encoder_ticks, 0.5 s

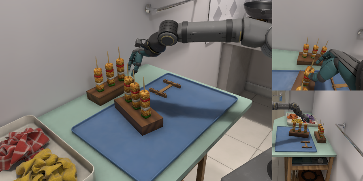R joints -157 -36 -111 80 -60 47 79, 587 243 174, 11 46 -88, 97 -23 0, 22, tips 13 15 105, 13 64 105, 6 36 60. Torso joints 384. Base. Camera -141 634 578, 75 -42 -51, -51 -86 -5
260,1633,787,2960,1371,2578,2944,22,13,15,105,13,64,105,6,36,60,384,0,0,2048

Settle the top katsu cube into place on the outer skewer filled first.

274,1655,861,2809,1444,2721,2819,23,13,15,105,13,63,105,6,36,62,384,0,0,2048
